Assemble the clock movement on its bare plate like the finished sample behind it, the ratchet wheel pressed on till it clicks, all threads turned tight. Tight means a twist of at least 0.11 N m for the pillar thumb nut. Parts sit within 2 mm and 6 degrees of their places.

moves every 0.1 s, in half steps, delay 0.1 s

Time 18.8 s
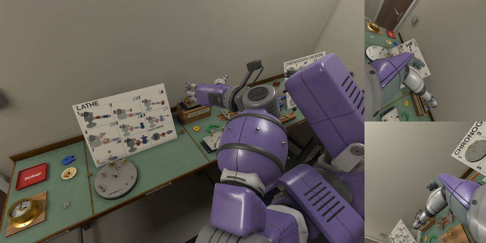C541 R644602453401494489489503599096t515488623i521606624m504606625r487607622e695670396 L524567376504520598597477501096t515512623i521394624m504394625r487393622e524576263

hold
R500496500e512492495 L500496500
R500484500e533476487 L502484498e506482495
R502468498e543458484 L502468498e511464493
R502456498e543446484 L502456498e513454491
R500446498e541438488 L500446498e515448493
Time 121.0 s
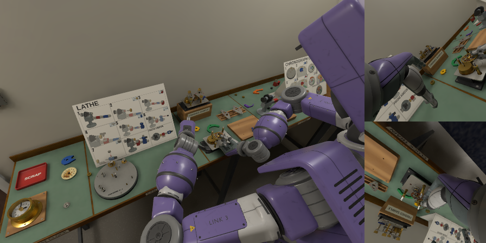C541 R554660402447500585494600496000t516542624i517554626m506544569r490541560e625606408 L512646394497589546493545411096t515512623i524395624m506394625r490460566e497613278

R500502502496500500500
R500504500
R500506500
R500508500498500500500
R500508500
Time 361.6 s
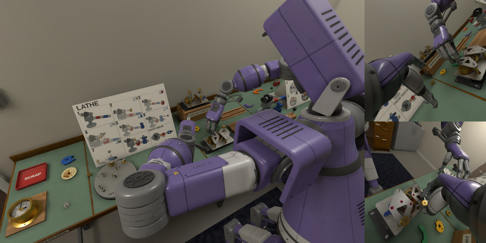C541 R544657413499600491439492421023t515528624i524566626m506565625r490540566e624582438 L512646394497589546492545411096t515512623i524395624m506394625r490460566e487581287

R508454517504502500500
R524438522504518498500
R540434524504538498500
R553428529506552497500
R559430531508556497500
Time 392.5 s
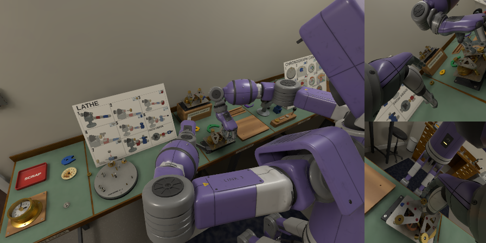C541 R560657402500600500555499417020t515529624i524565625m506564625r490540566e613598411 L513646394498589545492545411096t515512623i524395624m506394625r490460566e500581285

Rt500504500m500496500
Rt500504500i500497500m500501500
Rt500504500i500497501
Rt500499500i500497501
Rt500502499i500500499m500498499
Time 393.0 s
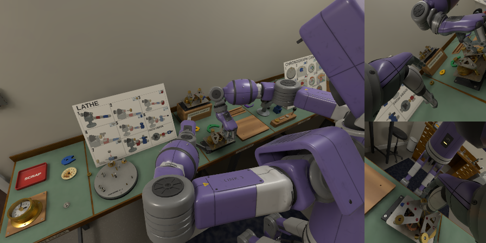C541 R560657403500600500555500417013t515534625i524561626m506562625r490540566e613598411 L513646394498589545492545411096t515512623i524395624m506394625r490460566e500581285

R500500500t501509497i499497498m500494498r500500498
Rt501513496i499496498m500493498r501500497
R500500500500506500500
R500500500500542500500i499495499r500500497
R500500500502586500500r500500497
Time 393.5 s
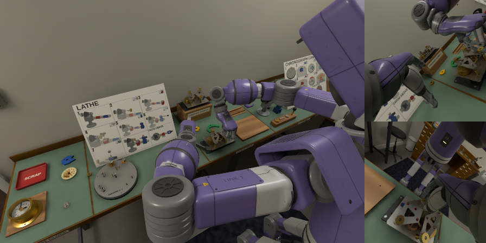C541 R560657402501600500551500414010t515535624i524561625m507561625r490540563e613598411 L513646394498589545492545411096t515512623i524395624m506394625r490460566e500581285

R502500500500608502500e599510555
R502500500500614502500t501512496i499494498m499494497r500500497
R500500500500614500500t501514496m499493497
R500500500498614500500t501515494i499493497m499492496r500501497e605494533
R500500500498604502500t501515495
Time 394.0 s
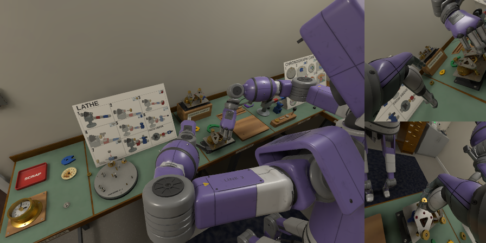C541 R560657403501600501455501411010t515536624i524560625m506560625r490540559e637601423 L513646394498589545492545411096t515512623i524395624m506394625r490460566e500581285

R500500500500592502500m500493497r500501498e564460518
R498500500500584502500r500501499
R498498500500576502500e525448508
R500500500498570500500r500501499
R500500498498570500500
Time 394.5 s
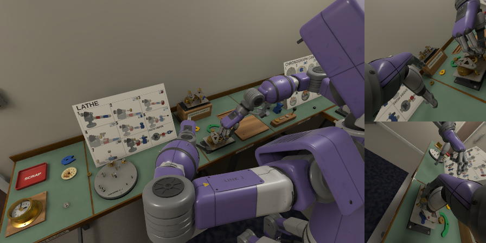C541 R561657402501600501405501470010t515536624i524560625m507560625r490542557e653591427 L513646394498589545492545411096t515512623i524395624m506394625r490460566e500581284

R498500498500578500500
R498500500500584500500
R498500500500592502500e467532493
R496500500502602500500
R496500500502610500500
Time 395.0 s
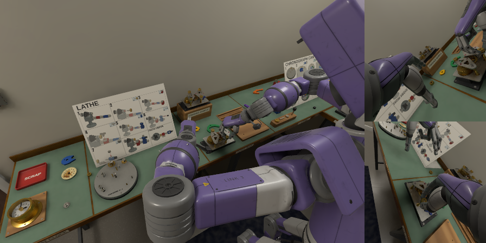C541 R561657402501600499411501545009t515536624i524560624m507560625r490542556e650594427 L513646394498589545492545411096t515512623i524395624m506394625r490460566e500581285

R496500502502614500500e407532470
R498498502502600500500t503516494i499495499r500501500
R498498502502556500500
hold
hold
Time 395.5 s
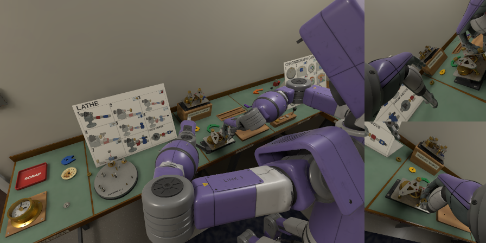C541 R560657402500600500466500594010t515535624i524560625m507560625r490543556e632602420 L513646394498589545492545411096t515512623i524395624m506394625r490460566e500581285

hold
R498500502500496498500t501510497i499497499m500496498
R498500502500486498500t500502500i500499500m500499500
R500500504500450500500t500499500i500501500m500501500e542480520
R500500504498410500500t500499500i500502500m500502500
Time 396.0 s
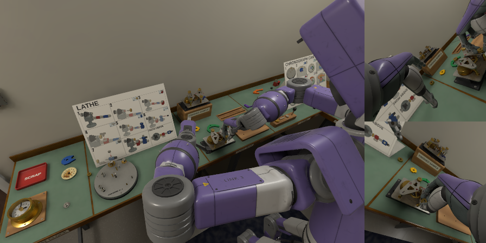C541 R560657402500600500458500591011t515534625i524560625m507560625r490543556e632602421 L513646394498589545492545411096t515512623i524395624m506394625r490460566e500581285

R502500502498392498500t500499499i500503500m500503500e589466528
R502500502500388500500t499499499i500503500m500503500
R502502502500394500500t499498499m500502500e562460514
R502502502498406500500e533446509
R500498502498416500500t500498500r500499501
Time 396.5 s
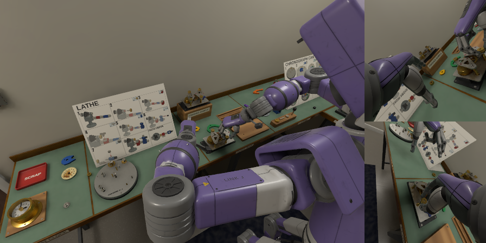C541 R561657402501600501402501518017t515531624i524563625m507563624r490543556e651593427 L513646394498589545492545411096t515512623i524395624m506394625r490460566e500581285

R498498504498426500500
R496498504498432500500r500498504
R496498502498434500500i500501500r500499505e494532499
R498500502498426500500r500499505e489576495
R500502502498416500500t500499501m500501501r500499505e473584488
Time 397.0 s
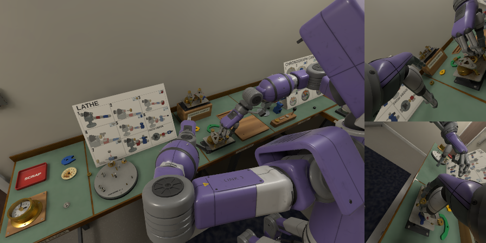C541 R560657402501600501412501453019t515530624i524564625m507564625r490541560e651588427 L513646394498589545492545411096t515512623i524395624m506394625r490460566e500581285

R500502500498408502500r500499504
R498500500500398502500r500499503
R498500500500390500500r500500502
R498500500500384500500e388496460
R498502500502386500500
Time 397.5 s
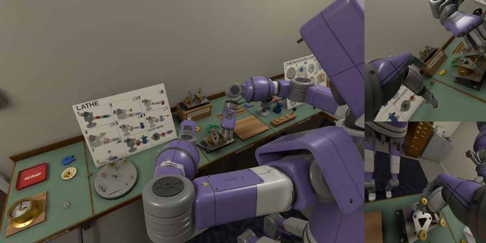C541 R560657403500600499484499401021t515529625i524564625m507565626r490540566e635601422 L513646394498589545492545411096t515512623i524395624m506394625r490460566e500581285

R498502500504386500500
R498500500502406500500
R498500502502452498500e457486472
hold
hold
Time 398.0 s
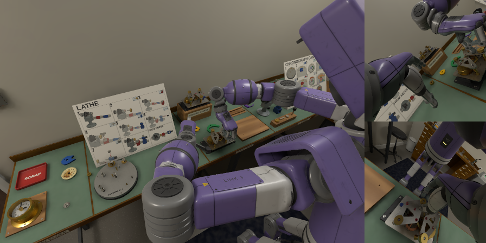C541 R560657402500600499555499417021t515529625i524564625m507565626r490540566e613599411 L513646394498589545492545411096t515512623i524395624m506394625r490460566e500581285

hold
R500500500502500500500
Rt500503500i500499501m500497500
Rt500506500i500496501m500494500
Ri500495500
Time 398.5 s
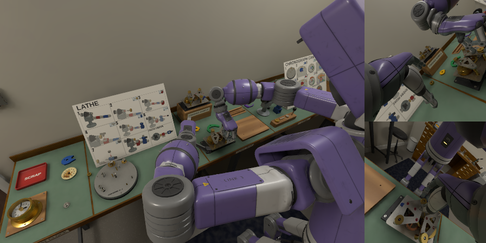C541 R560657402500600500555500417019t515530625i524564626m507564626r490540566e613598410 L513646394498589545492545411096t515512623i524395624m506394625r490460566e500581285

Rt500506500i500493500m500494500
Rt500501499i500493499m500499499
Rt500505498i499498499m500497498
Rt501511496i498496498m499494497r500500498
Rt501514496i498495498m499492497r500500497
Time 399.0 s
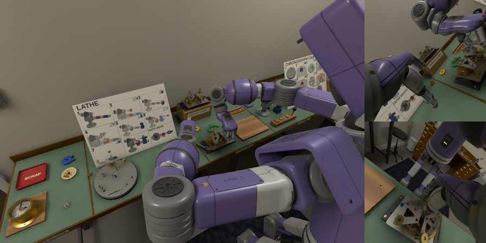C541 R560657402500600500555500417011t515534624i524559626m507561626r490540566e613598410 L513646394498589545492545411096t515512623i524395624m506394625r490460566e500581285

R500500500500506500500i499494498
R500500500500542500500r500500497
R500500500500586502500r500500497
R502500500500610502500e600510557
R502500500500612500500t501513496i498493498m500492497r500500497
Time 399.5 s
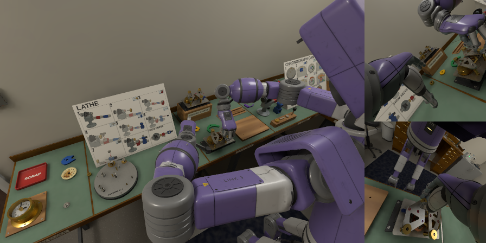C541 R560657403500600501516500401009t515535624i524559625m506560626r490540561e621600415 L513646394498589545492545411096t515512623i524395624m506394625r490460566e500581285

R500500500500612500500t501515495i498493497m500491496
R500500500500614502500t502516494i498492497r500501497e605494533
R500500500500604502500
R500500500498592502500r500501498e562460516
R500500500498584502500t501516494r500501498
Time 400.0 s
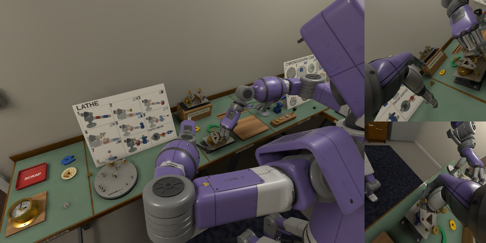C541 R561657402501600501426501433009t515536624i524559625m506560625r490541557e647599425 L513646394498589545492545411096t515512623i524395624m506394625r490460566e500581284

R500500500500578502500e523446508
R500500500500570500500
R500500500500570500500
R500500500500576500500
R498500500500582500500
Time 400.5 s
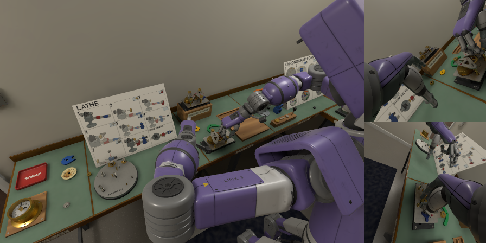C541 R561657402501600500400501496009t515536624i524559625m506560625r490542556e653589427 L513646394498589545492545411096t515512623i524395624m506394625r490460566e500581284

R498500500500594500500e465532493
R498500500500602500500
R498500500500612502500e422532479
R498500502502614502500
R498500502502596500500
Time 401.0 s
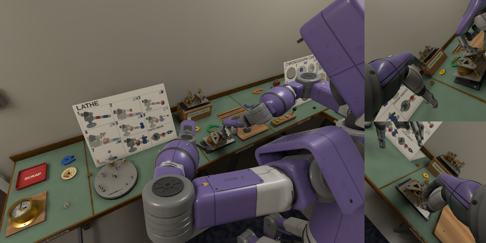C541 R560657402500600499436500577009t515535624i524559625m506560625r490542556e642597425 L513646394498589545492545411096t515512623i524395624m506394625r490460566e500581285

R500498502502556498500
Re481498494
hold
R500498502500500500500
hold
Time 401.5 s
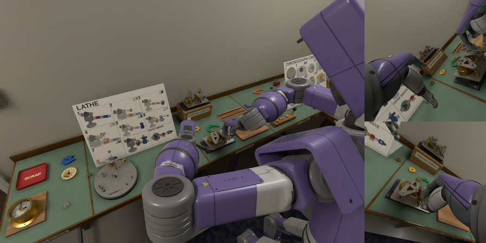C541 R560657402500600500467500594009t515535624i524558625m506559625r490542556e631601420 L513646394498589545492545411096t515512623i524395624m506394625r490460566e500581285

R500500502500498500500t500510497i499496499m500495498r500501500
R500500502500496500500t500502500i500499500m500499500r500501500
R502498502500478500500t500499500i500501500m500501500r500499500
R502500502500436498500t500499500i500502500m500502500r500499500
R502500502498402498500t500499500i500502500m500502500e581468531
R502500502498388500500t500499500i500503500m500503500
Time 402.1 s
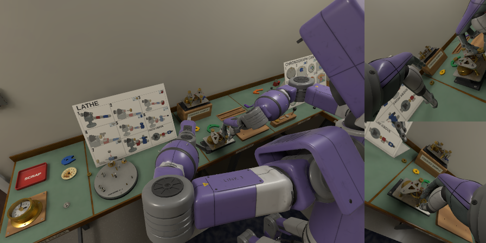C541 R560657402501600500447500585013t515532625i524560625m506561626r490542556e636600423 L513646394498589545492545411096t515512623i524395624m506394625r490460566e500581285

R502500500498388500500t500497499i500504500m500504500e578462519
R502500500498398500500e551454511
R502500500498408500500r500500501e525446506
R500500500498418502500t500499500r500499504
R498500502498428502500
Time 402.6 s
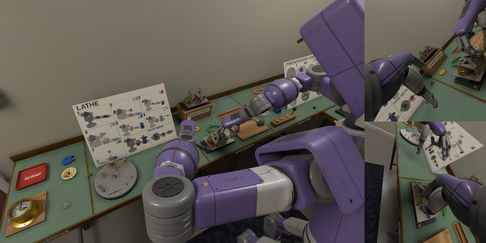C541 R561657402502600501400502505020t515529624i524564625m506564625r490542556e652588427 L513646394498589545492545411096t515512623i524395624m506394625r490460566e500581285

R498500502498432500500r500499505
R496500502498432500500e492544499
R498500500498422500500r500500504e485584493
R500500500498416500500r500500504
R500500500500404500500
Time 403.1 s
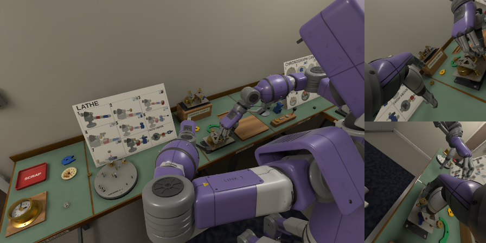C541 R560657402501600500418501442021t515529624i524564625m506565626r490541562e650594427 L513646394498589545492545411096t515512623i524395624m506394625r490460566e500581285

R498500500500394502500
R498500498500386500500r500500501
R498500500500386500500
R498500500502388500500e391486450
R498500500502388500500
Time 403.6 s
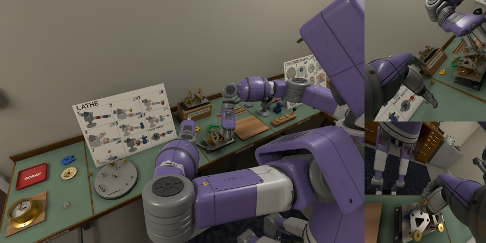C541 R560657402500600499502499400021t515529624i524564625m506565626r490541565e627601419 L513646394498589545492545411096t515512623i524395624m506394625r490460566e500581285

R498500500502420500500
R500500500504466498500
hold
hold
hold
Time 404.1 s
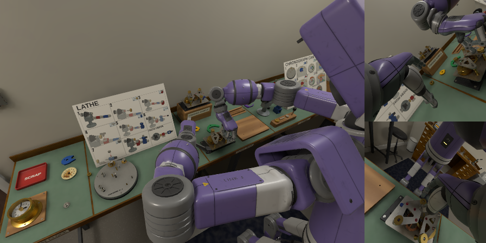C541 R560657402500600499555499417021t515529624i524564625m506565626r490541566e613599410 L513646394498589545492545411096t515512623i524395624m506394625r490460566e500581285

hold
hold
R498500502
hold
hold
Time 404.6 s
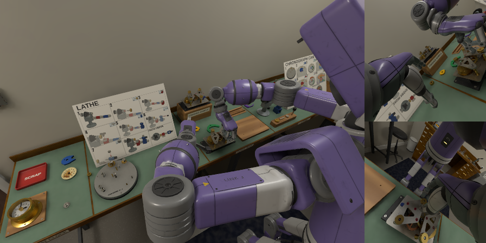C541 R560657403501600500555500417021t515529624i524564625m506565626r490541566e613599410 L513646394498589545492545411096t515512623i524395624m506394625r490460566e500581285

hold
Rt500503500i500496500m500496500
Rt500504500i500495500m500495500
Ri500495500m500494500
Rt500503501m500497500
Rt500503500i499500499m500500499
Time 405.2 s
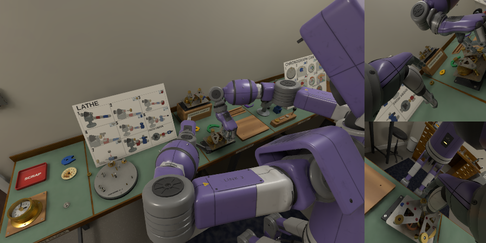C541 R560657402501600500555500417014t515533624i524561626m506561626r490541566e613599410 L513646394498589545492545411096t515512623i524395624m506394625r490460566e500581285

Rt500504500i499500500
Rt500502499i499498499m500497499
Rt501507498i499493499m500493498r500500499
Rt501513496i499490497m499490497r500500497
Rt502517494i499489497m499490496
R500502502500514500500r500500497
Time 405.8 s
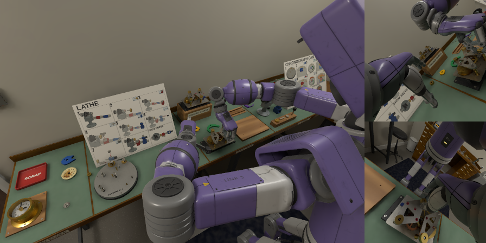C541 R560657402501600500555500417010t515535624i524560626m506560625r490541564e613599410 L513646394498589545492545411096t515512623i524395624m506394625r490460566e500581285

R500502502500556500500i498491497r500500497e545504530
R502502502500594502500
R504500502500612502500i497490496r500500497e606510559
R504500500500616500500
R502500500500612500500r500501497
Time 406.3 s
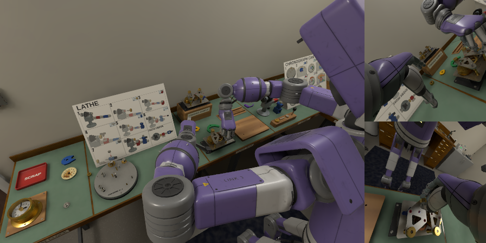C541 R560657403500600501499501400008t514536624i525559626m505558625r490541560e628600419 L513646394498589545492545411096t515512623i524395624m506394625r490460566e500581284

R502500500498610502500e599492529
R502500498498600502500e580470523
R500500498500590502500r500501498
R500500498500582502500e539452510
R500500498500574502500e521446506
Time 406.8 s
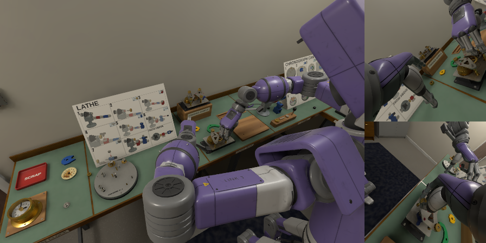C541 R561657402501600501418501443008t514536624i524559625m505558625r490542557e650596427 L513646394498589545492545411096t515512623i524395624m506394625r490460566e500581284

R500500498498568500500
R500500498498568500500m501494498r500501500
R500500498500576500500
R500500498500586500500
R498500498500594500500e461538492
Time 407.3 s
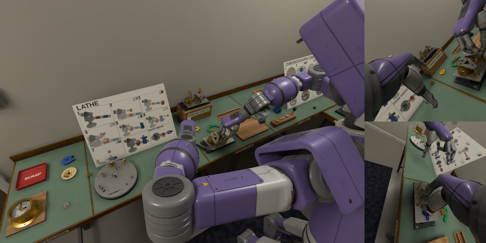C541 R561657402501600500400501506009t514535624i524559625m506559625r490543556e653590427 L513646394498589545492545411096t515512623i524395624m506394625r490460566e500581285

R498500498502604500500
R498500498502612500500e414532478
R498500500502616500500
R498500500502590500500
R498500498502548498500
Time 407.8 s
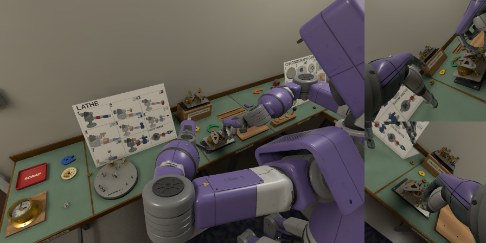C541 R561657402500600500448500585009t514535624i524559625m507558625r490543556e636599423 L513646394498589545492545411096t515512623i524395624m506394625r490460566e500581285

Rt505517494m499493497
hold
hold
R500500500500496500500t502509498i499496499m500497499
R500500502498486500500t499500500i500499500m501500500e513488507
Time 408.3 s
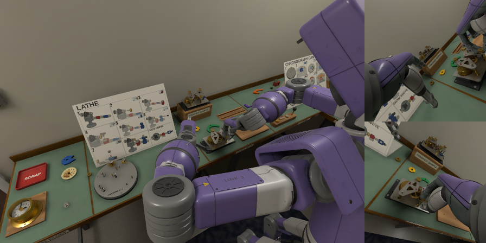C541 R560657402500600500467500594009t514535624i524558625m506558625r490543556e631602420 L513646394498589545492545411096t515512623i524395624m506394625r490460566e500581285

R500500502498450498500t499499500i500501500m501501500
R500500500500410498500t499499500i500502500m501502500e573470527
R500500500500390500500t500499500i500503500m500503500
R502502500498388500500t500498500i500503500m500503500e582466521
R502502502498400500500t500496500i500503500m500504500
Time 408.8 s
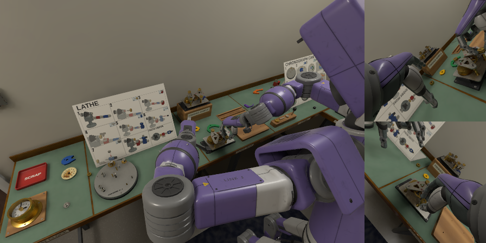C541 R560657402501600500421500561014t513532625i524561625m507561626r490543556e644596425 L513646394498589545492545411096t515512623i524395624m506394625r490460566e500581285

R502500500498408500500t500497499m500505500e531448507
R500500500498416500500
R498500504498426500500
R498500504498434500500m500502500r500499501
R498500502500436500500e492528499
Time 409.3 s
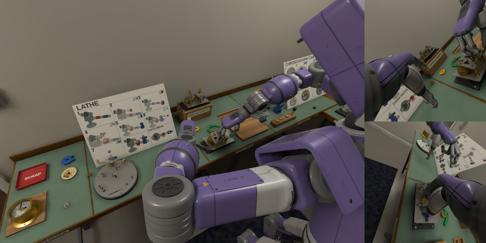C541 R561657402501600500402501482021t513529624i524564625m506565625r490543556e652584427 L513646394498589545492545411096t515512623i524395624m506394625r490460566e500581285

R498500500500428500500t501500501m500499500r500498504e490572497
R500500500498416500500i500501500r500498506e475588490
R500500500498406500500r500498506
R498500500500396500500t501500500r500499506
R498502498500390500500
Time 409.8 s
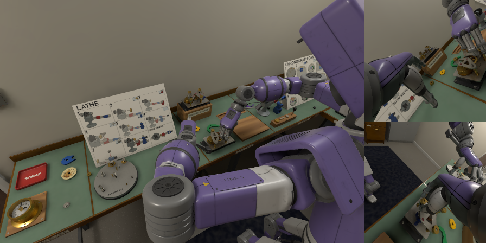C541 R561657403501600500437500422021t514529624i524564625m506565625r490540562e646599425 L513646394498589545492545411096t515512623i524395624m506394625r490460566e500581285

R498500498500388500500
R498500500502386500500r500500501e389490452
R498500500502386500500
R498500500502406500500e417480451
R500500500502448498500
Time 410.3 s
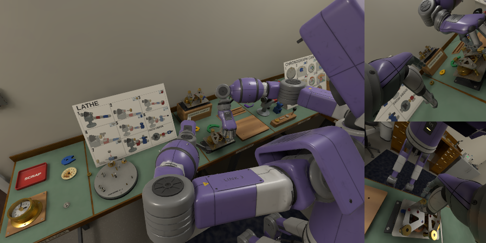C541 R560657402499600499535499406021t515529624i524565625m506565625r490540565e619600414 L513646394498589545492545411096t515512623i524395624m506394625r490460566e500581285

R500500504
R500500504504498500500
R500500502
hold
R500500500500500500500t500504500i499495500m500496500
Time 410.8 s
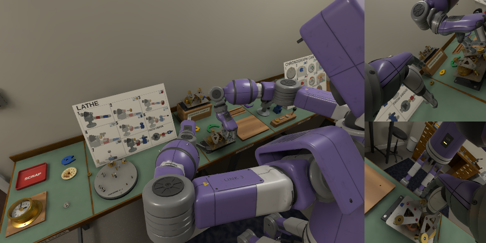C541 R560657402500600500555500417021t515529624i524565625m506565625r490540566e613598411 L513646394498589545492545411096t515512623i524395624m506394625r490460566e500581285

Rt500505500m500495500
Ri500495500m500495500
Rt500504500i500494500m500495500
Rt500501500i500498500m500499500
Rt501508497i499496498m500497498r500500499
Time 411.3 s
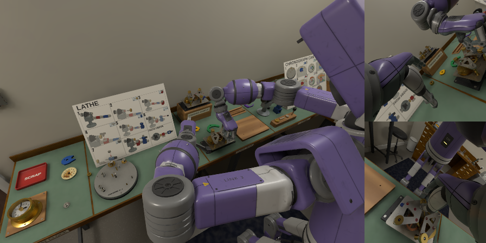C541 R560656402500600500555500417013t515533625i524560626m506561626r490540566e613598411 L513646394498589545492545411096t515512623i524395624m506394625r490460566e500581285

Rt501514495i498494497m499494497r500500497
Rt502517494i498492497m499492496
R500502500500518500500t502515495r500500497
R500502500500560500500t502515495r500500497
R502500500500596500500i499491497e583512551
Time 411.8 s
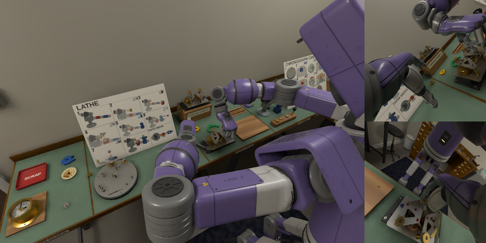C541 R560657402500600500546500411009t515535624i523559625m506559624r490540562e614598411 L513646394498589545492545411096t515512623i524395624m506394625r490460566e500581285

R502500502500612500500r500500497
R502500500500612500500e611508546
R502500500500614502500r500501497
R502500500500612502500e601486531
R502500500500598502500e576466521
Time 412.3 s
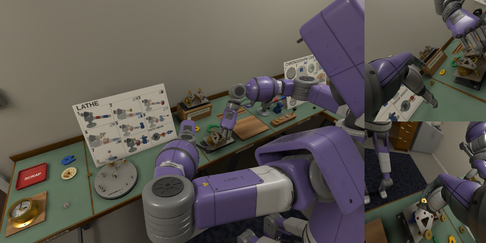C541 R560657402501600501447501415009t514535624i524559625m506559624r490541558e640601424 L513646394498589545492545411096t515512623i524395624m506394625r490460566e500581285

R500500500500588502500m500494498r500501499e554452515
R500500498500580502500 L498500500
R500500498500572502500
R500500500498566500500t503515495r499501499e506464501
R500502498498566500500
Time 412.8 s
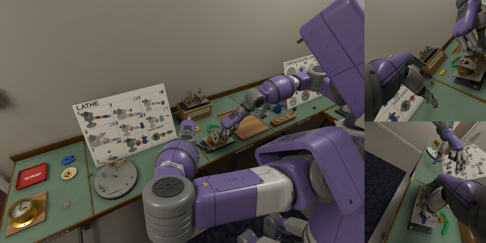C541 R561657402500600501403500474009t514535624i524559625m506559625r490542557e653590427 L513646394498589545492545411096t515512623i524395624m506394625r490460566e500581284

R500502498500574498500
R500500498500584500500
R498500500500594500500
R498500500500606500500e439536488
R498500500502612500500
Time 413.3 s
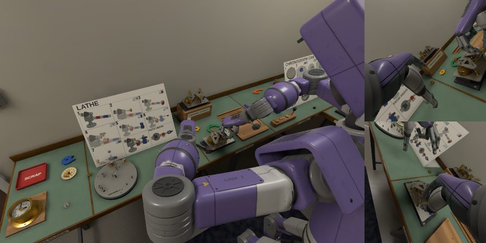C541 R561657402501600499412501548009t514535624i524558625m506559625r489543556e649594427 L513646394498589545492545411096t515512623i524395624m506394625r490460566e500581285

R498500500502616500500e403534469
R498500500502592500500
R500500500502544498500
R502500502502512498500
hold
